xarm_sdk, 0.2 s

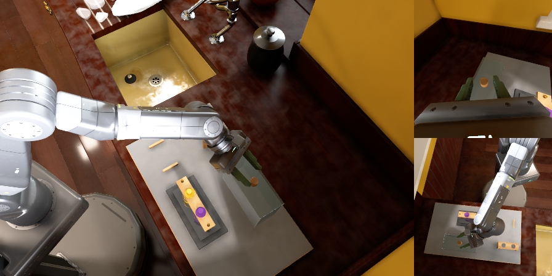R 479 -546 190, 2 -75 -66, -100 -2 0, 46. Camera 170 -614 1031, 35 25 -90, 57 -82 0
arm.set_servo_cartesian([479.5, -546.5, 190.4, -179.9, -49.0, -88.9])
arm.set_gripper_position(356)

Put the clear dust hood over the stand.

arm.set_servo_cartesian([479.4, -553.5, 173.3, -179.9, -49.0, -88.9])
